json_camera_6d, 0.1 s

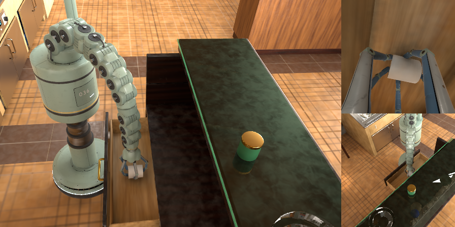R -207 314 1539, -7 72 69, 87 38 -30, 72, tips 0 -33 190, 33 -11 191, 32 43 190, -24 32 191, -29 -9 190. Camera 1885, 7 -72 -69
{"arm": {"position": [-0.207, 0.314, 1.539], "rotation": [0.482, -0.578, 0.658, 0.873, 0.381, -0.305], "gripper": 0.072, "thumb": [0.000, -0.033, 0.190], "index": [0.033, -0.011, 0.191], "middle": [0.032, 0.043, 0.190], "ring": [-0.024, 0.032, 0.191], "little": [-0.029, -0.009, 0.190]}}

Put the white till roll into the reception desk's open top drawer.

{"arm": {"position": [-0.207, 0.314, 1.540], "rotation": [0.482, -0.577, 0.659, 0.873, 0.382, -0.304], "gripper": 0.072, "thumb": [0.000, -0.033, 0.190], "index": [0.034, -0.011, 0.191], "middle": [0.033, 0.044, 0.190], "ring": [-0.024, 0.033, 0.191], "little": [-0.030, -0.009, 0.190]}}
